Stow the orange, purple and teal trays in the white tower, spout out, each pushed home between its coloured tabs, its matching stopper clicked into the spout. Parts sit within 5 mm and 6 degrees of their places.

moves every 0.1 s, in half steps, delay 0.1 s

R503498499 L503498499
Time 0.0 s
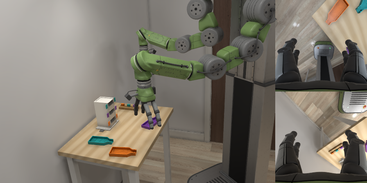C521 R503627671500600500544500410126t518426647i518574647m482574647r482426647e565576627 L499626496500600500456500590126t518574647i518426647m482426647r482574647e573579512

B500500497
B500500489
B501500478
B501501467
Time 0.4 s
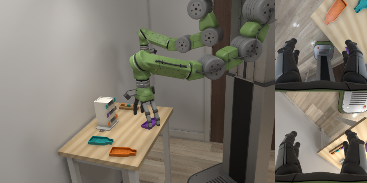C521 R506626674500600500541500409126t518426647i518574647m482574647r482426647e567576628 L496626500500600500459500591126t518574647i518426647m482426647r482574647e571579514

B502501457
B502501448
B502500440
B502501433
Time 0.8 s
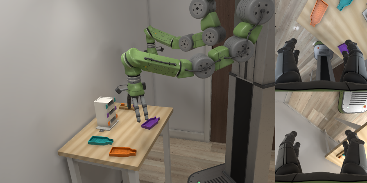C521 R525627693500600500524500403126t518426647i518574647m482574647r482426647e575576636 L484626523500600500476500597126t518574647i518426647m482426647r482574647e561579522

B502501428
B502501424
B503501421
B503501421
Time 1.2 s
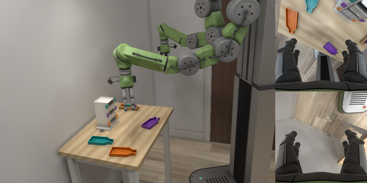C521 R553627712500600500501500400126t518426647i518574647m482574647r482426647e588576645 L474626556500600500499500600126t518574647i518426647m482426647r482574647e550579537

B503501422
B502501424
B502501428
B502501434
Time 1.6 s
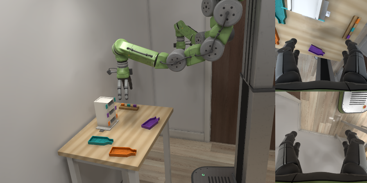C521 R581627723500600500481500402126t518426647i518574647m482574647r482426647e604576650 L472626586500600500519500598126t518574647i518426647m482426647r482574647e541579554

B502501441
B502500448
B502500458
B501501468
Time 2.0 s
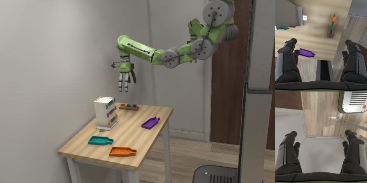C521 R604627727500600500465500406126t518426647i518574647m482574647r482426647e615576652 L475626609500600500535500594126t518574647i518426647m482426647r482574647e538579567

B501501479
B500500489
hold
hold
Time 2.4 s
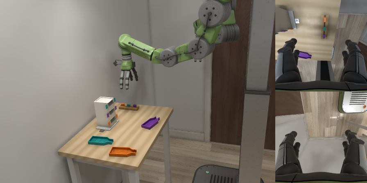C521 R610627728500600500462500408126t518426647i518574647m482574647r482426647e618576652 L477626615500600500538500592126t518574647i518426647m482426647r482574647e538579570

hold
hold
hold
R501504498e499506502 L501506498e499506502
R502518497e499522502 L502520497e499520502
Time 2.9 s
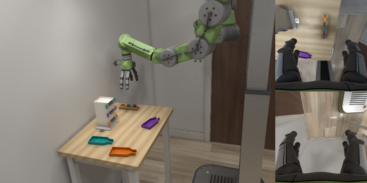C521 R610627728500600500462500408126t518426647i518574647m482574647r482426647e618576652 L477627615500600500538500592126t518574647i518426647m482426647r482574647e538580570

R502536497e500536500 L502536497e500536500
R501546498e500544500 L502546497e500544500
R499548497e500548500 L499548497e499546502
R499544497e500546500 L499544497e497544501
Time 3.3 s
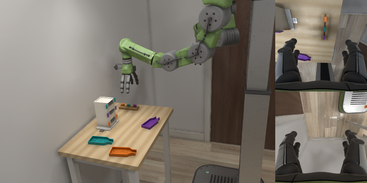C521 R610635728500600500462500408126t518426647i518574647m482574647r482426647e618585652 L477635615500600500538500592126t518574647i518426647m482426647r482574647e538589570

R502534497e499540502 L501532498e497538501
R502516497e499524502 L502516497e499524502
L502504497
hold
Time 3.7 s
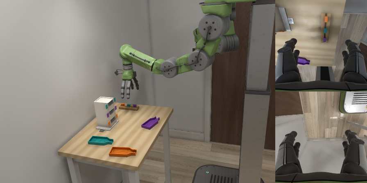C521 R610641728500600500462500408126t518426647i518574647m482574647r482426647e618591652 L477641615500600500538500592126t518574647i518426647m482426647r482574647e538594570

hold
R501500498
Lt500499500i500501500m500501500r500499500
L504502498t500493500i500507500m500507500r500493500
L508506498t500488500i500512500m500512500r500488500
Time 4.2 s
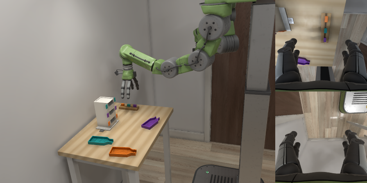C521 R610642728500600500462500408126t518426647i518574647m482574647r482426647e618591652 L477641615500600500538500592126t518573647i518427647m482427647r482573647e538594570

L518518501t500489500i500511500m500511500r500489500
L527530505500498500500t500491500i500511500m500511500r500489500
L533538504t500494500i500511500m500511500r500489500
L531540503502498501500t500495500i500511500m500511500r500489500
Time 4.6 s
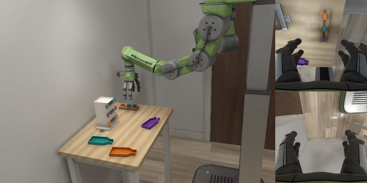C521 R610642728500600500462500408126t518426647i518574647m482574647r482426647e618591652 L482647616500600500537500593099t518558647i518443647m482443647r482557647e542598569

L526532504t500495500i500511500m500511500r500489500
L515520502t500493500i500511500m500511500r500489500
L507510500t500492500i500511500m500511500r500489500
Lt500492500i500512500m500512500r500488500
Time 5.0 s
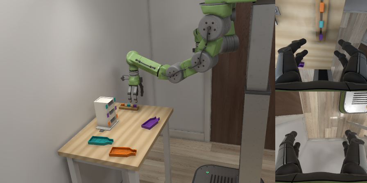C521 R610642728500600500462500408126t518426647i518574647m482574647r482426647e618591652 L485653617500600500537500593081t518552647i518455647m482455647r482545647e545601568

Lt500492500i500512500m500512500r500488500
Lt500491500i500512500m500512500r500488500
Lt500491500i500512500m500512500r500488500
L502498497t500489500i500513500m500513500r500487500
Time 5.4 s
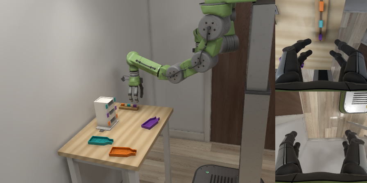C521 R610642728500600500462500408126t518426647i518574647m482574647r482426647e618591652 L485653617500600500537500593053t518539647i518471647m482471647r482529647e545601568

Lt500488500i500506500m500506500r500494500
Lt500487500i500505500m500505500r500495500
Lt500490499i500503499m500503499r500497499
Lt500488496i500521493m500521493r500479493
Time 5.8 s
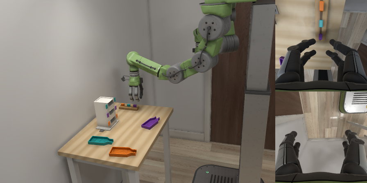C521 R610642728500600500462500408126t518426647i518574647m482574647r482426647e618591652 L485653617500600500537500593032t518526647i518478647m482478647r482522647e545602568

Lt500497500i500501500m500501500r500499500
L500498496t500493498i500509497m500509497r500491497
Lt500501502i500491503m500491503r500509503
L502498497
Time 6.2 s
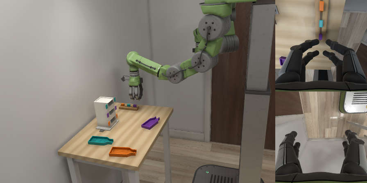C521 R610642728500600500462500408126t518426647i518574647m482574647r482426647e618591652 L485653617500600500537500593014t518518645i518488644m482488644r482512644e545602568

hold
hold
L501506498
L500516496
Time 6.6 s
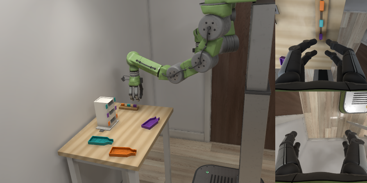C521 R610642728500600500462500408126t518426647i518574647m482574647r482426647e618591652 L485653617500600500537500593024t518520647i518481647m482481647r482519647e545602568

L500530496500502500500
L500542496
L500542496500502500500
L502534497500502500500t500497500i500503500m500503500r500497500
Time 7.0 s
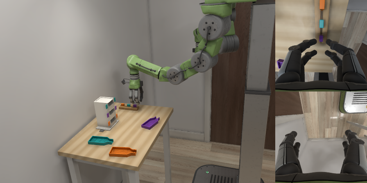C521 R610642728500600500462500408126t518426647i518574647m482574647r482426647e618591652 L485661616500600500538500592024t518520647i518480647m482480647r482520647e545604568

L501520498t500495500i500505500m500505500r500495500
L501508498t500495500i500505500m500505500r500495500
Lt500495500i500505500m500505500r500495500
L502500497t500495500i500505500m500505500r500495500
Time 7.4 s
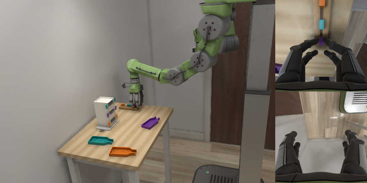C521 R610642728500600500462500408126t518426647i518574647m482574647r482426647e618591652 L485664616500600500539500592014t518515647i518485647m482485647r482515647e545604568

Lt500495500i500505500m500505500r500495500
Lt500499500i500501500m500505500r500494500
Lm500506500r500494500
Lm500506500r500494500
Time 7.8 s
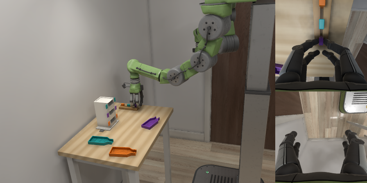C521 R610642728500600500462500408126t518426647i518574647m482574647r482426647e618591652 L485664616500600500539500592010t518512647i518487647m482490647r482509647e545605568

L501498498t500490496i500515494m500512494r500488494
L501492498t500474486i500536479m500531478r500469478
L502484497t500463474i500549460m500545459r500455459
L506474490500502500500t500461470i500551454m500546455r500454455
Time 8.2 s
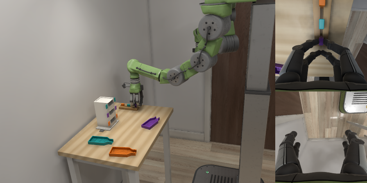C521 R610642728500600500462500408126t518426647i518574647m482574647r482426647e618591652 L485663616500600500539500592006t518510646i518489647m482495645r482505645e545604568

L515464479500504500500t500462471m500546456
L530464458500508500500t500463473
L545470438500510500500m500545457r500454457
L558480420500514500500
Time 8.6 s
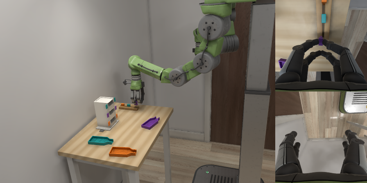C521 R610642728500600500462500408126t518426647i518574647m482574647r482426647e618591652 L491656608499600500544500590005t518509645i518488646m482496645r482504645e552607561

L566488411499516497500
L568496408499518497500
L567504409498518499500
L563512412498516499500
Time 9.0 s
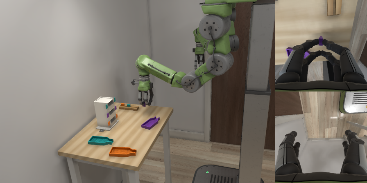C521 R610642727500600500462500408126t518426647i518574647m482574647r482426647e618591652 L503654592499600501553500585005t518509645i518488646m482495645r482504645e568610547

L558516420498514499500
L547518438498510499500
L534520453498506499500
L520518470
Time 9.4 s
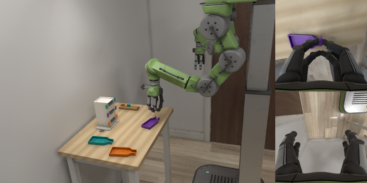C521 R610642727500600500462500408126t518426647i518574647m482574647r482426647e618591652 L514657577499600501561500580005t518509645i518488646m482495645r482504645e581612538

L510512487
L503504495498500499500
hold
L501500498
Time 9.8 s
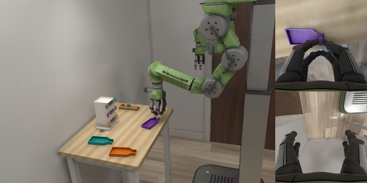C521 R610642728500600500462500408126t518426647i518574647m482574647r482426647e618591652 L516659574500600500561500579005t518509645i518488646m482495645r482504645e583612538

hold
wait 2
L502502497
L504508498
L505512499500498500500
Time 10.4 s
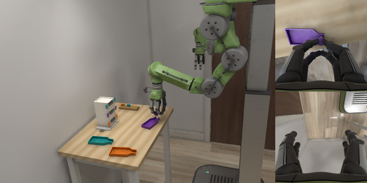C521 R610642728500600500462500408126t518426647i518574647m482574647r482426647e618591652 L516660574500600500561500579005t518509645i518488646m482495645r482504645e583612537

L503514499
L503516499
L503518499
L501520498
